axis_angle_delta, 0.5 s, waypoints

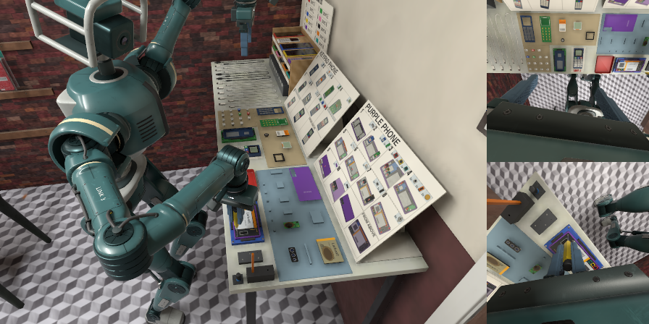R 397 -215 100, 0 0 -100, -97 25 0, 13. L 381 263 401, 0 0 -100, 0 -100 0, 110. Base. Camera 488 -760 776, -9 75 -65, 99 11 -2

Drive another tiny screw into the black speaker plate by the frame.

right position: 0.1 0.0 0.0; rotation: 0.00 0.00 1.00 66.0; gripper: 0.0
left position: 0.0 0.0 -0.1
base: 0.0 0.0 0.0
